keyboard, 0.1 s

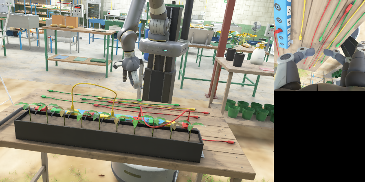R 22 428 1252, 22 98 2, -26 4 96, 25, tips 0 -25 158, 30 122 160, 0 23 160, -30 122 159. Base. Camera 572, 3 34 94, 100 -9 0

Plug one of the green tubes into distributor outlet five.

> d6 f9 w4 i1 e4
